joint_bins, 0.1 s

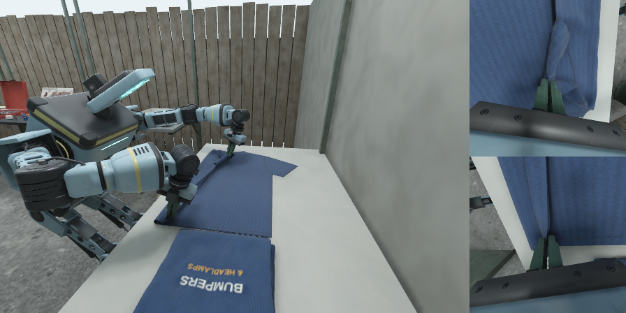R joints 135 37 -99 83 -70 101 -44, 542 -238 36, -31 -1 -95, 95 0 -31, 5. L joints 134 19 -96 41 105 -108 -93, 645 243 61, -29 -2 -96, -86 44 25, 4. Torso joints 263. Base. Camera 845 -762 481, -15 91 -39, 99 17 0

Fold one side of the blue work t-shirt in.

127 127 128 126 128 128 127 15 125 124 128 120 126 128 121 0 128 128 128 128
